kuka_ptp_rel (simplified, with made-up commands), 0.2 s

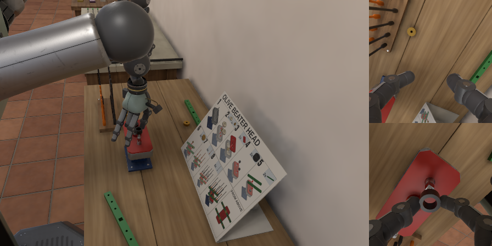R joints 108 7 -112 102 -67 14 -36, 467 14 184, -1 0 -100, -77 -64 1, 20, tips 0 -20 144, 23 78 145, 0 17 145, -23 89 140. L joints 130 48 -133 97 -76 24 -28, 540 364 283, 0 0 -100, 94 35 0, 39, tips 0 29 145, 23 -102 129, 0 -27 147, -23 -103 129. Torso joints 740. Base. Camera 359 -710 746, 28 76 -59, 95 -30 8

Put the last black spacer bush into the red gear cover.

R: PTP_REL {A1 -0.59, A2 -0.07, A3 -0.43, A4 -0.25, A5 0.34, A6 -0.56, A7 -0.21}
R: GRIP(5.0)
L: GRIP(38.9)
